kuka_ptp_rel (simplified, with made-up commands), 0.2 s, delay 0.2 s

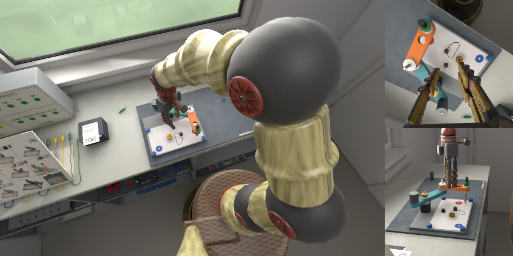R joints -30 -1 32 106 -1 43 -14, 434 234 178, 0 -1 -100, -71 70 -1, 43. Torso joints 255. Camera 37 188 875, 44 -5 -90, -10 -99 0

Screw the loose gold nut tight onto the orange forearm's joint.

PTP_REL {A1 -0.83, A2 2.03, A3 1.75, A4 -0.27, A5 0.17, A6 -3.35, A7 -7.96}
